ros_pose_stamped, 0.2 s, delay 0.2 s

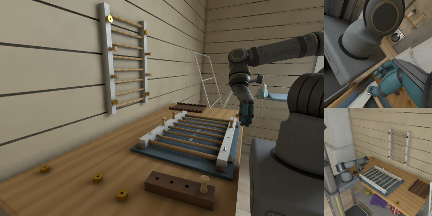R 208 -70 148, 0 0 -100, -26 97 0, 30, tips 13 18 105, 20 61 106, 5 61 105. Base. Camera 216 474 309, 45 -86 -24, -89 -46 0
pose: {position: {x: 0.2078, y: -0.0704, z: 0.1484}, orientation: {x: 0.131, y: -0.991, z: 0.001, w: 0.000}}
gripper: {position: 0.0301}
thumb: {thumb_x: 0.0128, thumb_y: 0.0179, thumb_z: 0.1047}
index: {index_x: 0.0202, index_y: 0.0606, index_z: 0.1057}
middle: {middle_x: 0.0053, middle_y: 0.0606, middle_z: 0.1051}
base: {forward: 0.0000, left: 0.0000, turn_left: 0.000}

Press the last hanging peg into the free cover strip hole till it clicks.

pose: {position: {x: 0.2356, y: 0.0511, z: 0.1474}, orientation: {x: 0.330, y: -0.944, z: 0.000, w: 0.000}}
gripper: {position: 0.0297}
thumb: {thumb_x: 0.0128, thumb_y: 0.0181, thumb_z: 0.1043}
index: {index_x: 0.0201, index_y: 0.0605, index_z: 0.1057}
middle: {middle_x: 0.0052, middle_y: 0.0607, middle_z: 0.1050}
